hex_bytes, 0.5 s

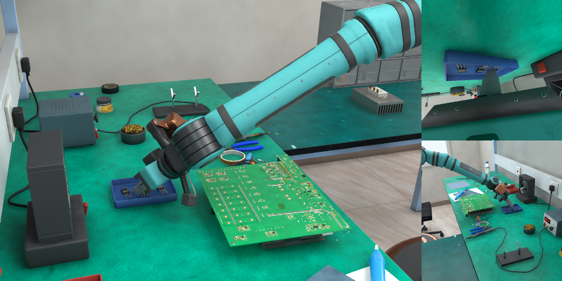R -150 553 931, -59 70 40, -56 0 -83, 0. Camera 582, 1 42 91, 100 -1 0

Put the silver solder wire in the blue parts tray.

7FB7FC7FE800800800DAB
